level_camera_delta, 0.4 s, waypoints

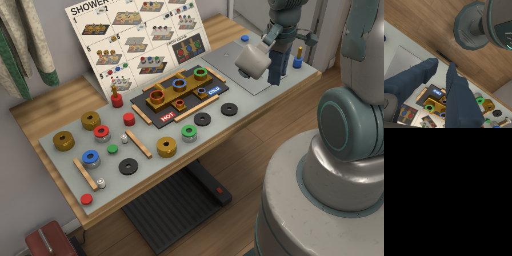R 198 630 761, 1 100 0, -51 1 -86, 23. Camera 773, -3 73 68, 100 4 0

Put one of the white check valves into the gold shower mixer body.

R365509422500466502500
